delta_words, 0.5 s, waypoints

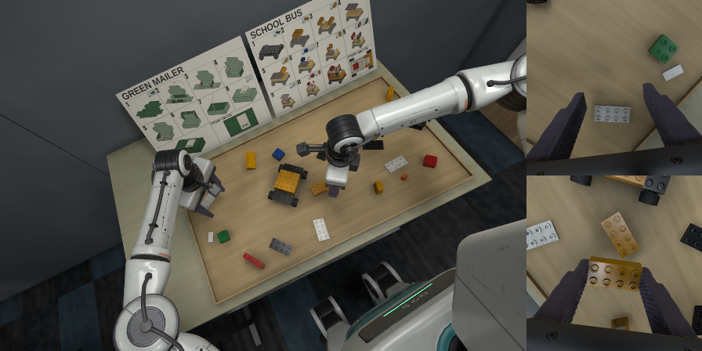R 82 724 284, 0 100 0, 24 0 97, 62. L -274 718 245, 0 100 0, -35 0 -94, 73. Base. Camera 811, -16 90 40, 98 17 0

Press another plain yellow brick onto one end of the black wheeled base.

R left 52 up 7 away 29 ccw 35 close 10 L right 0 tipaway 0 B500500500
